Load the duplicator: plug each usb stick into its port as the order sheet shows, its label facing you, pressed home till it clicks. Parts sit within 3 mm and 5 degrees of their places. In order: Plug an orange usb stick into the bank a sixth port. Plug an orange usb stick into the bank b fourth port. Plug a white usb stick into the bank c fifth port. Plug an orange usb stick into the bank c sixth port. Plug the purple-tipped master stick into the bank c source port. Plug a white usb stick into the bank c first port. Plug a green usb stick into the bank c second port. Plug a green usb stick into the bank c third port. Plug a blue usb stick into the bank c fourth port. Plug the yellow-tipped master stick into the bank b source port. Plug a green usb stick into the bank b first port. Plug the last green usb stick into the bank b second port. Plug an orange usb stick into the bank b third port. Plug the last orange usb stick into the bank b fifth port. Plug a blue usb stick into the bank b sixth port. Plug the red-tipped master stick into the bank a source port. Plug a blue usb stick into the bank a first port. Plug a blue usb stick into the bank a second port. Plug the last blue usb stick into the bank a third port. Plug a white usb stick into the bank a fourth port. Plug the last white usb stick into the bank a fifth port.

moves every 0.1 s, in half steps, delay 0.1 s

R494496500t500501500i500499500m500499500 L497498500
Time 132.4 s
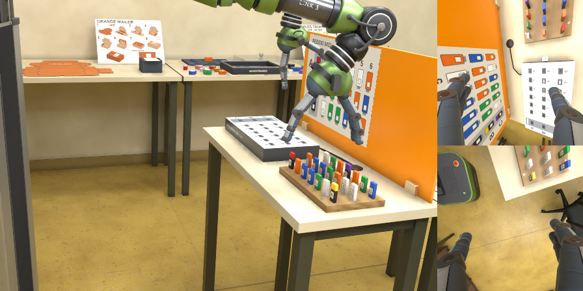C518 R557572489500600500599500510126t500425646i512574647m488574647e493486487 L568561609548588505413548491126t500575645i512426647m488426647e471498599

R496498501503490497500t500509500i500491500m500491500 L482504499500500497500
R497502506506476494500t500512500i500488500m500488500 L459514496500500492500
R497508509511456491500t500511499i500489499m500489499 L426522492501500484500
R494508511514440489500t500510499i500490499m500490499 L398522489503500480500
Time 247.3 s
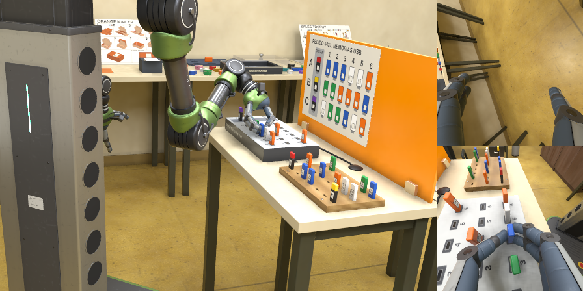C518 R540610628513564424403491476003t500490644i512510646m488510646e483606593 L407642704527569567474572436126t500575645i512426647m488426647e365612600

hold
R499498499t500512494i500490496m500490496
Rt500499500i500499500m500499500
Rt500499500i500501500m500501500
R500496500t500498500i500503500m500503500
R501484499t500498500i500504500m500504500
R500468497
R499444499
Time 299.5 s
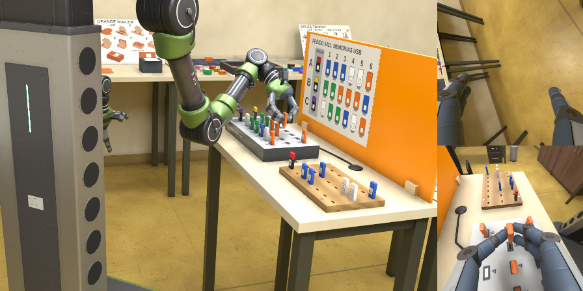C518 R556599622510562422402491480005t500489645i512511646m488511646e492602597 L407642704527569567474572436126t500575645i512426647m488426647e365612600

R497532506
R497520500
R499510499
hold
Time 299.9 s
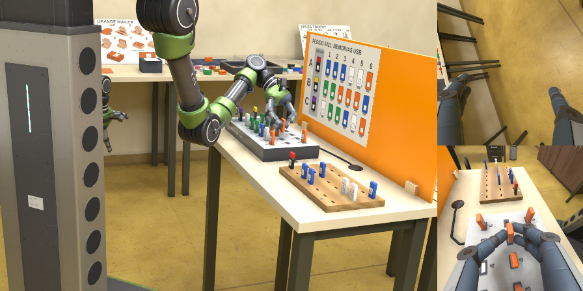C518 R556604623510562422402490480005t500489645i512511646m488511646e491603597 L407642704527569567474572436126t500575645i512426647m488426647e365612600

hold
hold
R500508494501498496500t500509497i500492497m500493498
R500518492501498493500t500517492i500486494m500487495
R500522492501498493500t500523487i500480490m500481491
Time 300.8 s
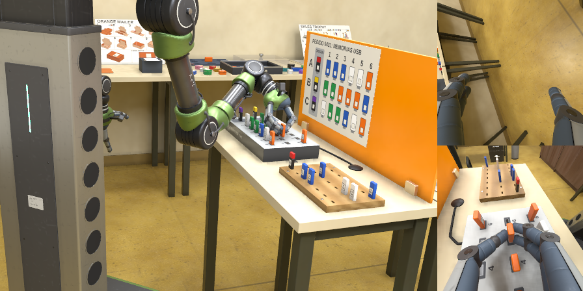C518 R556608622513562423402494479003t500490644i512510646m488511646e489604594 L407642704527569567474572436126t500575645i512426647m488426647e365612600

R499524499
R500524497
R500522497
R500508497
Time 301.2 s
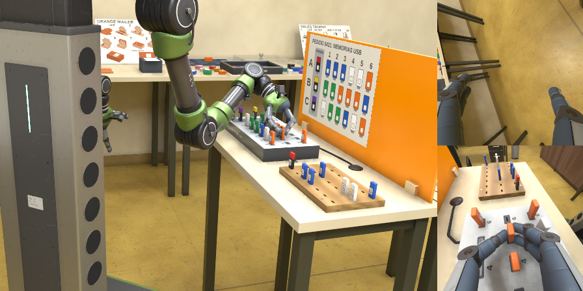C518 R556610622513562423402494479003t500491644i512510646m488511646e488604593 L407642704527569567474572436126t500575645i512426647m488426647e365611600

R500498497t500523487
R500496497
hold
hold
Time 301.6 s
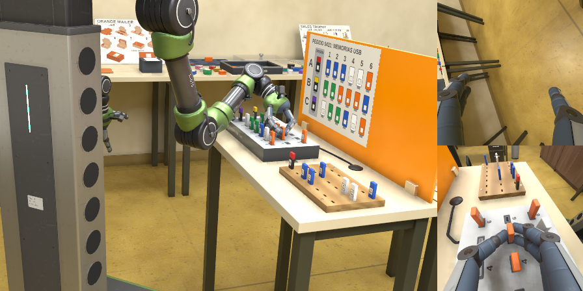C518 R556610622513562423402494479003t500491644i512510646m488511646e488604593 L407643704527569567474572436126t500575645i512426647m488426647e365612600

hold
R499500499t500512494i500490496m500490496
Rt500501500i500499500m500499500
Rt500499500i500501500m500501500
R499496499t500498500i500503500m500503500
R500484497t500497500i500503500m500503500
R500466497i500503500m500503500
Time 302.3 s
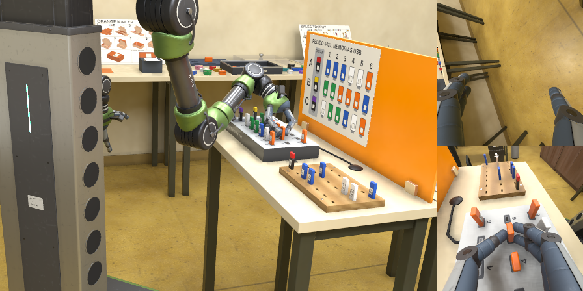C518 R556610622513562423402494479007t500488644i512512646m488513646e488604593 L407642704527569567474572436126t500575645i512426647m488426647e365612600

R500444497m500501500
R500428494t500498500i500502500m500501500
R510430473t500497500i500502500m500501500
R525442446t500497500m500502500
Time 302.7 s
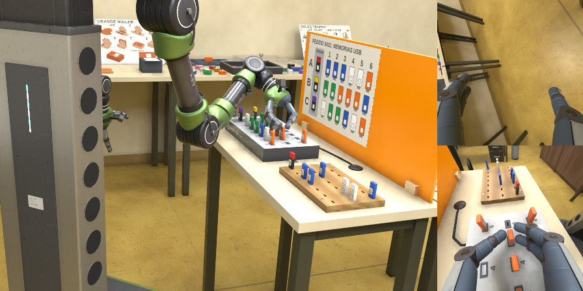C518 R556603622513562423402494479012t500485644i512515646m488515646e490603595 L407642704527569567474572436126t500575645i512426647m488426647e365612600

R542466412t500498501
R554486388499502501500i500501500
R560498371
R563506365
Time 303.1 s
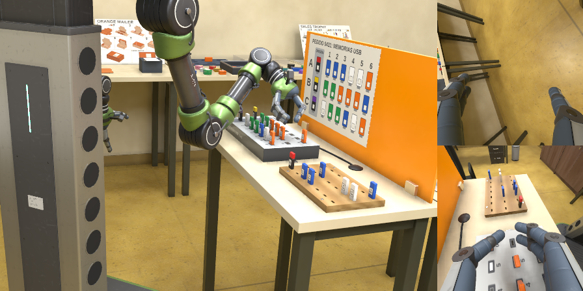C518 R562596611512563423402494479017t500482645i512516646m488517646e492604592 L407642704527569567474572436126t500575645i512426647m488426647e365612600

R564508364
R564508364500500500500
R564508364
R564508364499500501500
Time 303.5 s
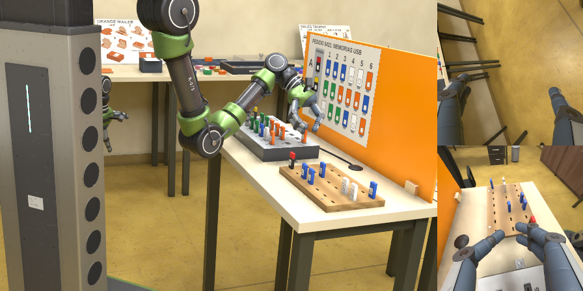C518 R572598590511562423402493480017t500482645i512517646m488517646e492607582 L407642704527569567474572436126t500575645i512426647m488426647e365612600

R563508362
R563508362499500501500
R563508362
R564508364
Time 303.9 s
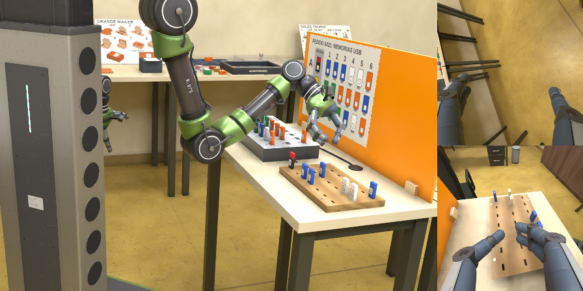C518 R582599568510562422402492481017t500482645i512517646m488517646e494607575 L407642704527569567474572436126t500575645i512426647m488426647e365612600

R563508365500500500500
R563510365
R560512371499500501500
R554520382
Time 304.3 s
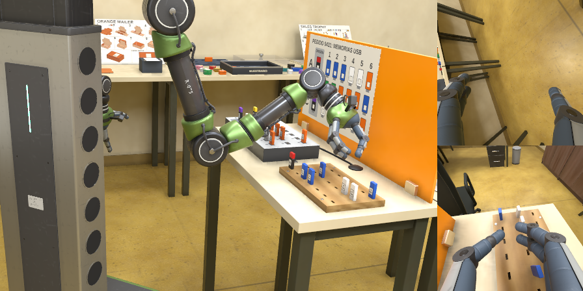C518 R593601546509562422402491481017t500482645i512517646m488517646e497607569 L407642704527569567474572436126t500575645i512426647m488426647e365612600

R542536409
R528552440
R514562469
R506562486
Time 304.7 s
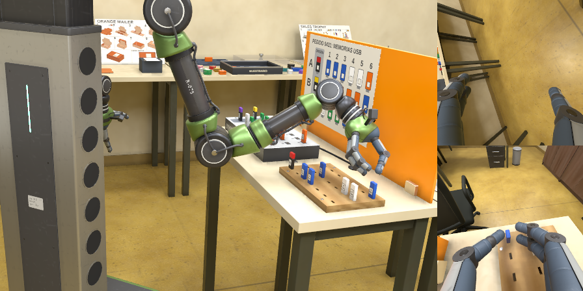C518 R600606530508562422402490482017t500482645i512517646m488517646e501606565 L407642704527569567474572436126t500575645i512426647m488426647e365612600

R500552494
R499538499
R497522500
hold
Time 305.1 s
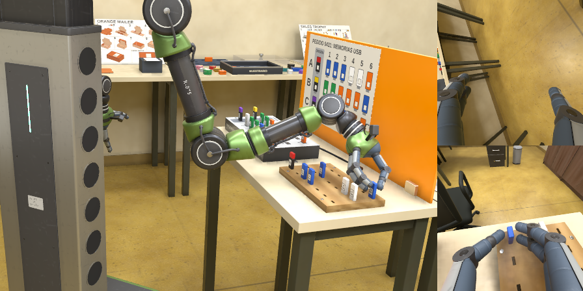C518 R601615529508562422402490481017t500482645i512517646m488517646e498607564 L407642704527569567474572436126t500575645i512426647m488426647e365612600

R497504500
hold
hold
hold
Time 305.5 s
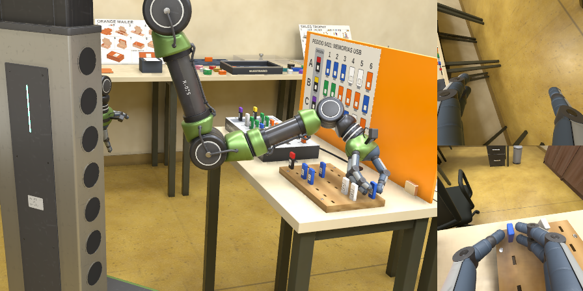C518 R601616529509562422402490481017t500482645i512517646m488517646e497607564 L407642704527569567474572436126t500575645i512426647m488426647e365612600

Rt500501500i500498500m500498500
Rt500503499m500499500
Rt500503500i500497500m500498500
Rt500504500i500495500m500496500
Rt500504500
Rt500504500i500496500m500496500
Rt500501500i500499500m500501500
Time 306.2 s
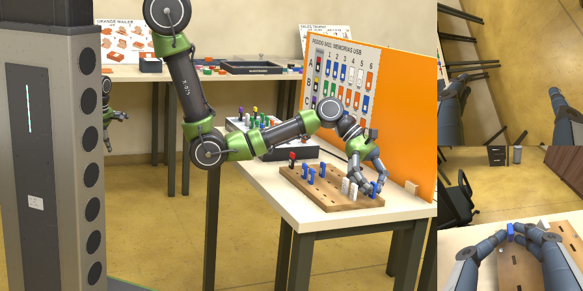C518 R601616529509562422402490481009t500487645i512512647m488513646e497607564 L407642704527569567474572436126t500575645i512426647m488426647e365612600

Rt500503499i500498499m500499500
Rt500506497i500495498m500496498
Rt500507496i500494497m500494498
R499496499m500495498
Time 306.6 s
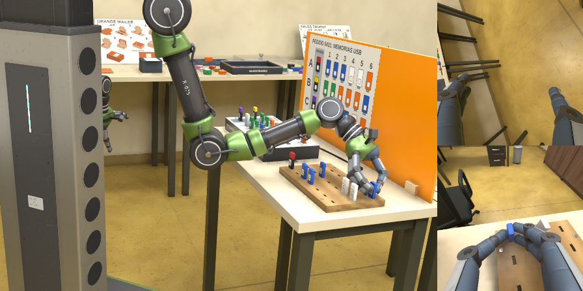C518 R601616529509562422402490481006t500488645i512511646m488512646e497607564 L407642704527569567474572436126t500575645i512426647m488426647e365612600

R499484499t500507498i500493498
R499466499i500494498
R497442500
R497424500
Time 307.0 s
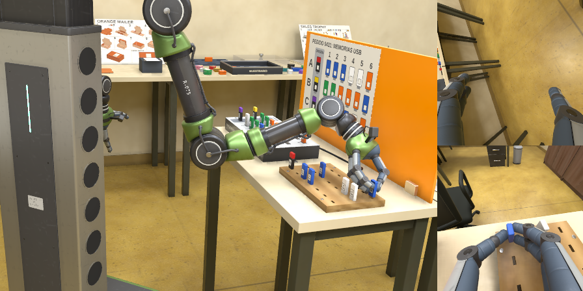C518 R601615529509562422402490481005t500489645i512511646m488512646e498607564 L407642704527569567474572436126t500575645i512426647m488426647e365612600

R493412507
R487414518
R474432550
R455454582
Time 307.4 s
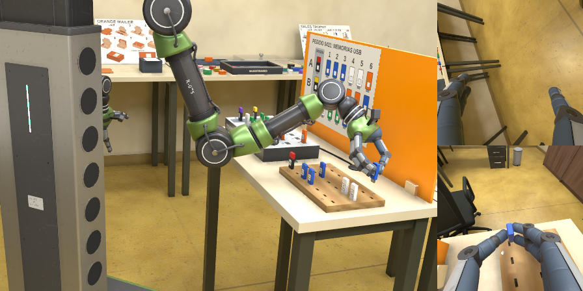C518 R601602530509562422402490481005t500489645i512511646m488512646e502606565 L407642704527569567474572436126t500575645i512426647m488426647e365612600

R441474611
R432488626
R429494632
R428498636
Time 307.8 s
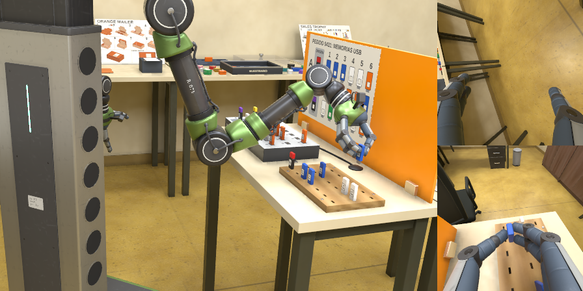C518 R593597545509562422402490481005t500489645i512511646m488512646e499606569 L407642704527569567474572436126t500575645i512426647m488426647e365612600

R428498636
R428498636501500499500
R429498638
R429498638
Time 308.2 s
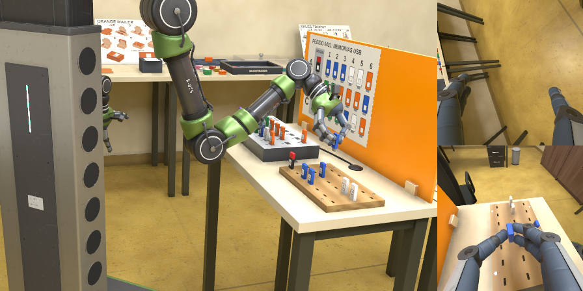C518 R582596567510562422402491481005t500489645i512511646m488512646e495607575 L407642704527569567474572436126t500575645i512426647m488426647e365612600

R429498638501500501500
R429498638
R432498632
R435500624
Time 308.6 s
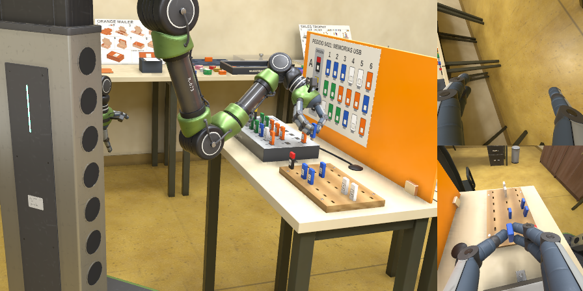C518 R571596589510562422402491480005t500489645i512511646m488512646e492606582 L407642704527569567474572436126t500575645i512426647m488426647e365612600

R443506609
R450512594
R465526567
R476538541
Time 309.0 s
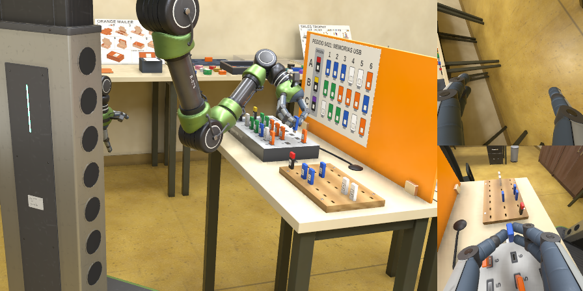C518 R562597607510562422402491480005t500489645i512511646m488512646e492605590 L407642704527569567474572436126t500575645i512426647m488426647e365612600

R489542520
R493536507
hold
R497510500
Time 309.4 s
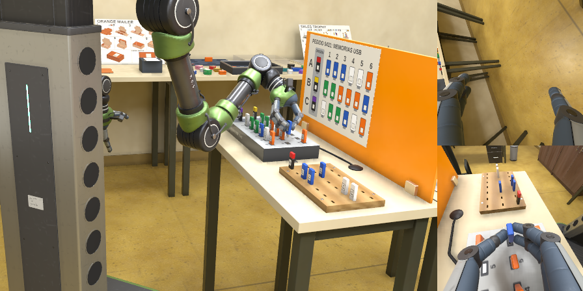C518 R559603613510562422402490480005t500489645i512511646m488512646e490605591 L407642704527569567474572436126t500575645i512426647m488426647e365612600

R499504499
hold
hold
hold
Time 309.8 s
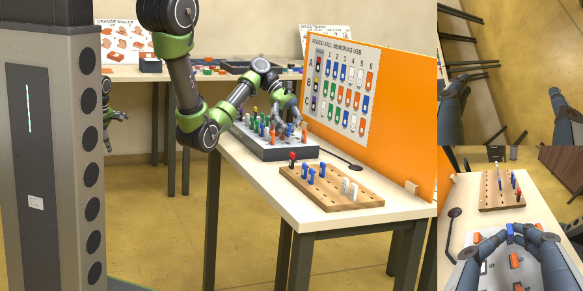C518 R559605613510562422402490480005t500489645i512511646m488512646e490605590 L407642704527569567474572436126t500575645i512426647m488426647e365612600

R500506494501500496500t500509496i500492497m500493498
R501514493503500491500t500517491i500486494m500487495
R501516493t500524486i500480491m500482492
R500516494i500480490
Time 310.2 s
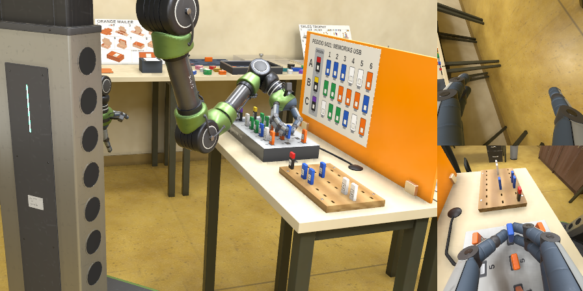C518 R559606612511563423402493480004t500490644i512510646m488511646e489605589 L407642704527569567474572436126t500575645i512426647m488426647e365612600

R499516496m500481491
R499516499
R499520499
R499524499
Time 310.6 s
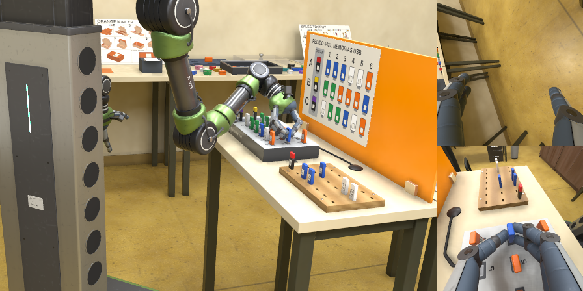C518 R559608612512563423402494480003t500491644i512510646m488511646e488606588 L407642704527569567474572436126t500575645i512426647m488426647e365611600

R499524499
R500520497
R500506497
R499496499
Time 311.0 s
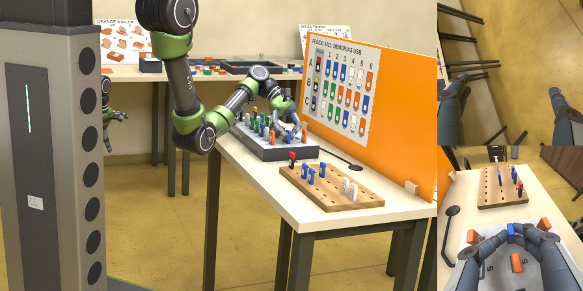C518 R559610612512562423402495480003t500491644i512510646m488511645e487606588 L407642704527569567474572436126t500575645i512426647m488426647e365611600

R499494499
hold
hold
hold
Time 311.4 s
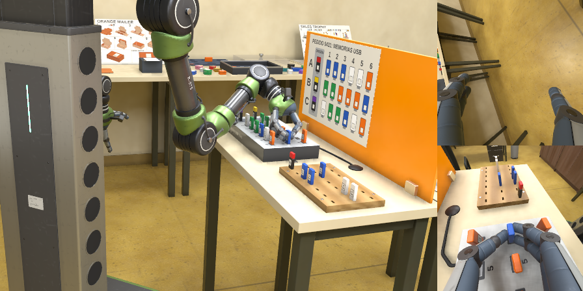C518 R559610612512563423402494480003t500491644i512510646m488511646e488606588 L407642704527569567474572436126t500575645i512426647m488426647e365612600

R499496499
Rt500517491i500484493m500486494
R499498499t500506497i500494498m500495498
Rt500499500i500501500m500501500
Rt500498500i500502500m500502500
R499494499t500498500i500503500m500503500
R499484499t500498500i500503500m500503500
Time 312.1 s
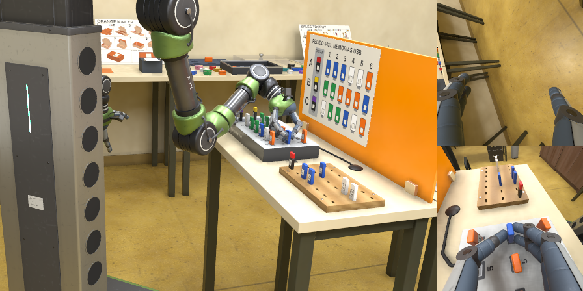C518 R559610612512563423402494480007t500488644i512512646m488513646e488606588 L407642704527569567474572436126t500575645i512426647m488426647e365612600

R499468499m500502500
R499450499m500501500
R500434494t500497500i500502500
R497436475t500497501i500502500m500501500
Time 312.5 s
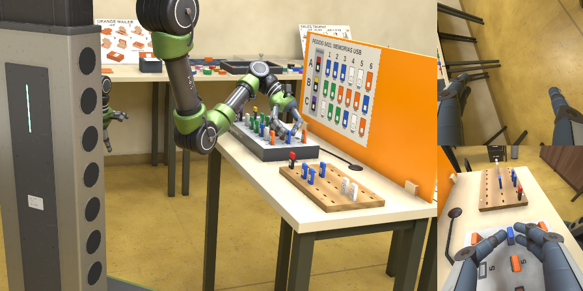C518 R560606612512563423402494480011t500486644i512514646m488515646e488606589 L407642704527569567474572436126t500575645i512426647m488426647e365612600

R495448448t500497501m500501501
R494470412499500501500t500498501
R492490386499502504500i500501500
R492506371m500501500
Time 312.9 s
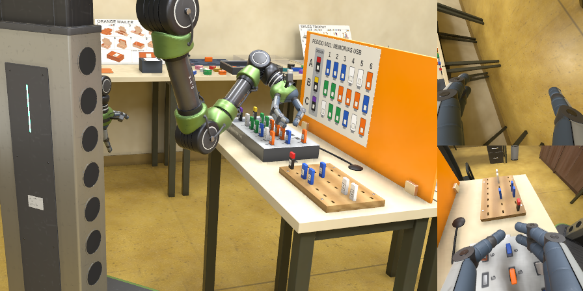C518 R559597606512563423402494480016t500483645i512516646m488516647e489606588 L407642704527569567474572436126t500575645i512426647m488426647e365612600

R492514366499502504500t500499500
R490522373497500503500
R491530387497500503500
R492546417497500503500
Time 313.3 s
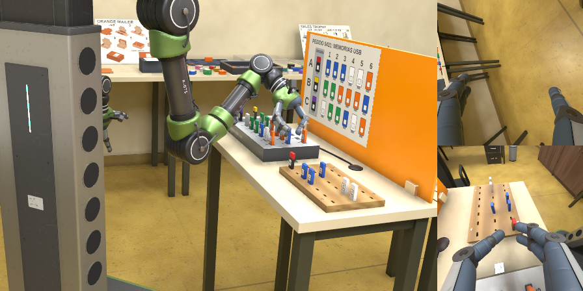C518 R558599585510563423402492481018t500482645i512517646m488517647e483610576 L407642704527569567474572436126t500575645i512426647m488426647e365612600

R495558448
R497564475
R499560490
R499548496
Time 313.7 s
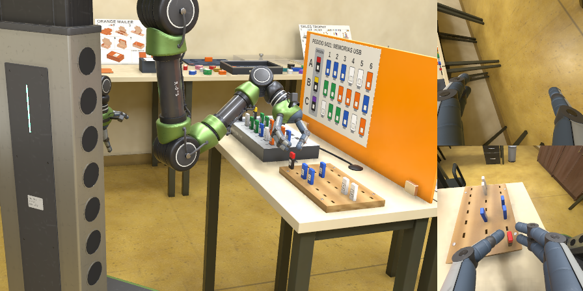C518 R557607575509562422402490481018t500482645i512517646m488517647e475611568 L407642704527569567474572436126t500575645i512426647m488426647e365612600

R497536497
hold
R499510499
hold
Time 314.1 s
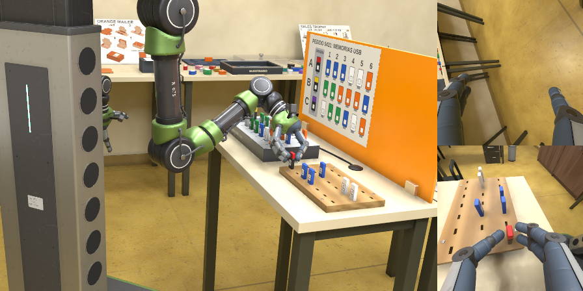C518 R557614574509562422402490481018t500482645i512517646m488517647e472612566 L407642704527569567474572436126t500575645i512426647m488426647e365612600

hold
hold
R500502500
Rt500503499i500498499m500497499
R500502500t500503500i500497500m500496500
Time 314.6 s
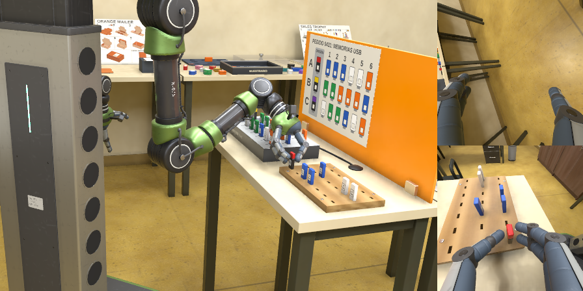C518 R557615574509562422402490481018t500482645i512517646m488517647e472612565 L407642704527569567474572436126t500575645i512426647m488426647e365612600

R500502500t500504500i500496500m500495500
Rt500504501m500496501
Rt500504500i500496500m500496500
Rt500501500i500499500m500499500
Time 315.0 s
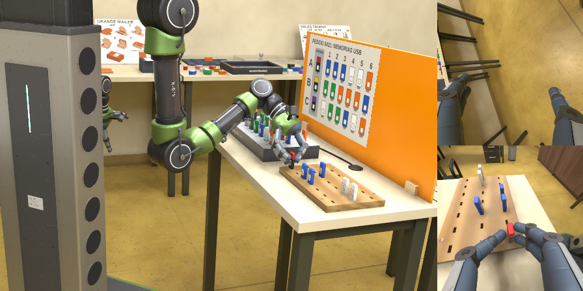C518 R557615575509562422402490481010t500486645i512513646m488513647e472612565 L407642704527569567474572436126t500575645i512426647m488426647e365612600

R499498499t500504498i500497499m500496498
Rt500507497i500495498m500494497
R499496499t500508497i500494498m500493498
R499484499m500494498
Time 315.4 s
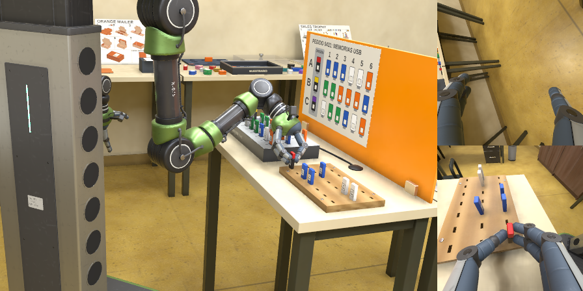C518 R557615575509562422402490481006t500488645i512512646m488511646e472612565 L407642704527569567474572436126t500575645i512426647m488426647e365612600

R499466499
R499444499
R499426499
R499414499
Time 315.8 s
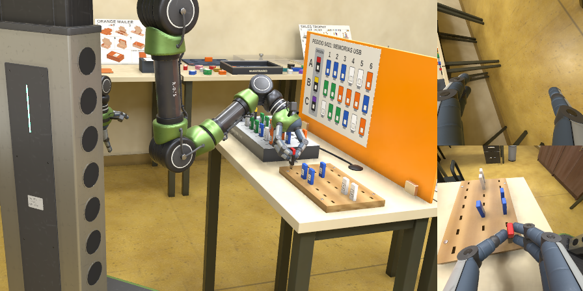C518 R557611575509562422402490481005t500489645i512511646m488510646e474611566 L407642704527569567474572436126t500575645i512426647m488426647e365612600

R500408500
R499408507
R497414520
R495434554
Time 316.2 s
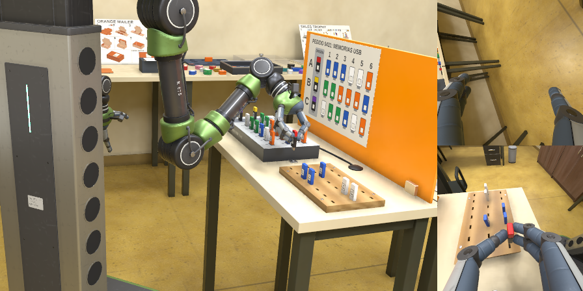C518 R557597575509562422402490481005t500489645i512511646m488510646e480611571 L407642704527569567474572436126t500575645i512426647m488426647e365612600

R492456591
R490476622
R490490639
R488496646
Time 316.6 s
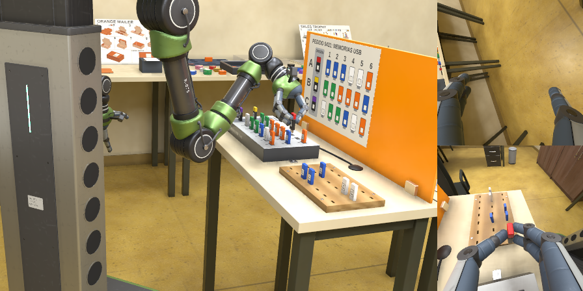C518 R557589587509562422402490481005t500489645i512511646m488510646e487608581 L407642704527569567474572436126t500575645i512426647m488426647e365612600

R488498649
R487498650
R487498650
R487498650
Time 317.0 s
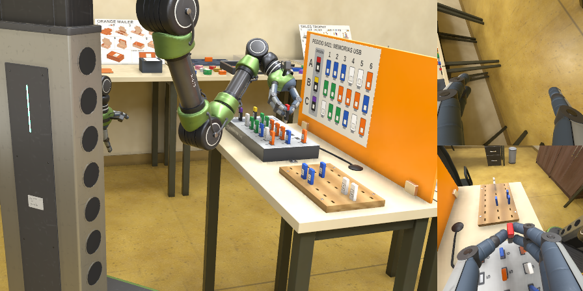C518 R555589610509562422402490481005t500489645i512511646m488510646e492603594 L407642704527569567474572436126t500575645i512426647m488426647e365612600

R488498649
R488498649501498499500
R488498649
R487498650
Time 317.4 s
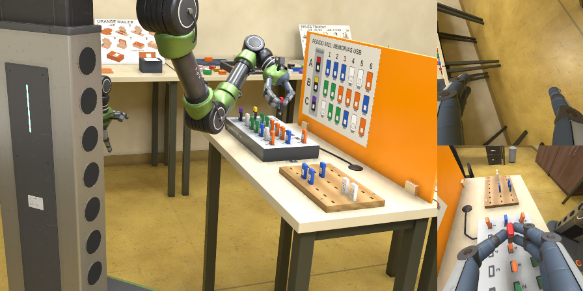C518 R554589634509561422402490481005t500489645i512511646m488510646e495595609 L407642704527569567474572436126t500575645i512426647m488426647e365612600

R488498649
R488498649
R488498646
R488502640
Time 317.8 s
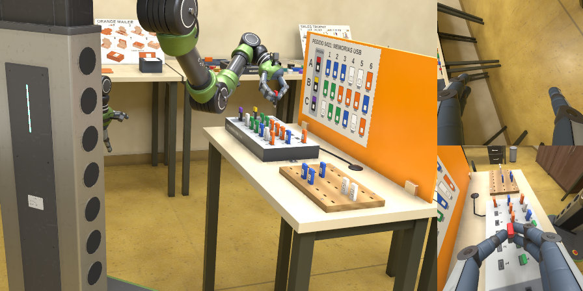C518 R552588659510561421402491481005t500489645i512511646m488510646e497583625 L407642704527569567474572436126t500575645i512426647m488426647e365612600

R490510627
R492532596
R493552561
R496564530
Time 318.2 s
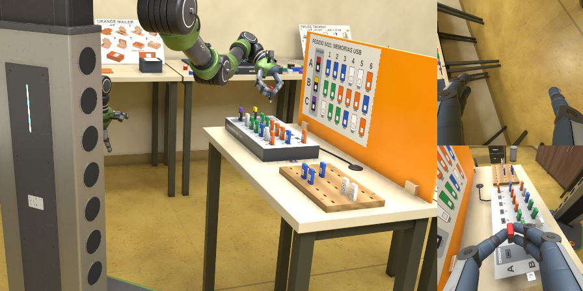C518 R551590680510561421402491481005t500489645i512511646m488510646e498564640 L407643704527569567474572436126t500575645i512426647m488426647e365611600

R499564513
R500552503
R499538499
R500524497503500500500
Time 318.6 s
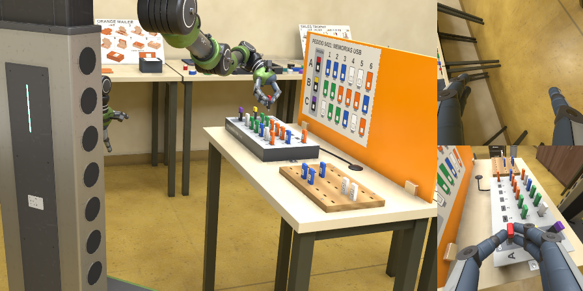C518 R550600684510561422402491480005t500489645i512511646m488510646e498557643 L407642704527569567474572436126t500575645i512426647m488426647e365612600

hold
hold
hold
R499498496
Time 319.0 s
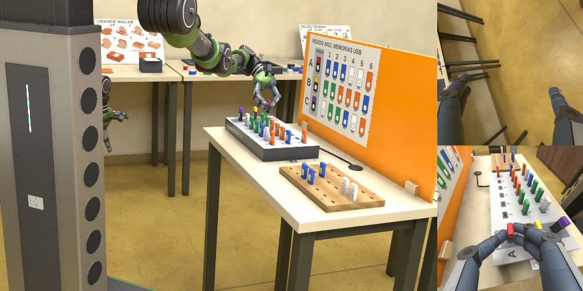C518 R550603684510562422402491480005t500489645i512511646m488510646e498557643 L407642704527569567474572436126t500575645i512426647m488426647e365612600

hold
Ri500494498
hold
hold
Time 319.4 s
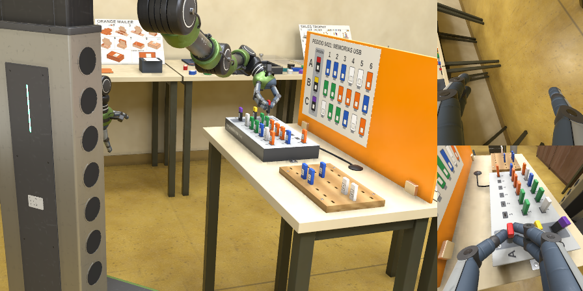C518 R550603684510562422402491480005t500489645i512511646m488510646e498557643 L407642704527569567474572436126t500575645i512426647m488426647e365612600

hold
R503504489500496500500t500513494i500489495m500489495
R504510482500492503500t500521489i500482492m500482492
R503514480t500523487i500481491m500481491
Rt500523487i500481491m500481491
